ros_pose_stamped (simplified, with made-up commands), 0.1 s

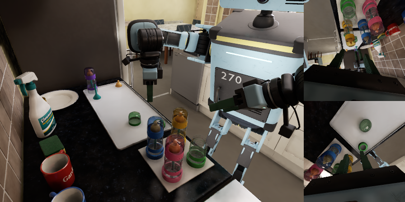R 468 -205 185, 0 1 -100, -69 -72 -1, 34. L 448 60 246, 7 -79 -61, 91 -21 37, 58. Base. Camera 881 215 516, -61 -60 -52, -71 71 1
right_pose: {position: {x: 0.4684, y: -0.2047, z: 0.1848}, orientation: {x: -0.928, y: 0.372, z: 0.002, w: 0.004}}
right_gripper: {position: 0.0338}
left_pose: {position: {x: 0.4481, y: 0.0600, z: 0.2458}, orientation: {x: 0.748, y: 0.496, z: -0.212, w: 0.387}}
left_gripper: {position: 0.0578}
base: {forward: 0.0000, left: 0.0000, turn_left: 0.000}

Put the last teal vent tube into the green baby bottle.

right_pose: {position: {x: 0.4693, y: -0.2578, z: 0.1775}, orientation: {x: -0.902, y: 0.432, z: 0.000, w: -0.002}}
left_pose: {position: {x: 0.4477, y: 0.0054, z: 0.2493}, orientation: {x: 0.747, y: 0.496, z: -0.212, w: 0.388}}
